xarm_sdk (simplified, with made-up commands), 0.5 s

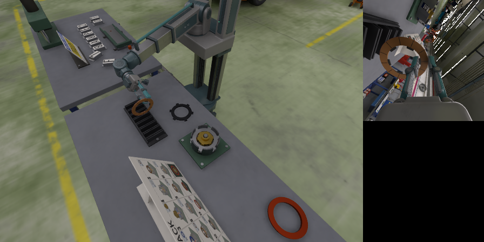R 689 420 158, -6 98 -18, -60 11 79, 21. Base. Camera 862 976 735, -33 -49 -81, -82 58 -2
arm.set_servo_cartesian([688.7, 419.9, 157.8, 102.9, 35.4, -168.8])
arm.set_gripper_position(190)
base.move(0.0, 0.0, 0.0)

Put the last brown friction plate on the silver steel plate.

arm.set_servo_cartesian([631.3, 547.1, 158.0, 135.9, 23.8, -154.5])
arm.set_gripper_position(1)
base.move(0.0, -0.1, 0.0)
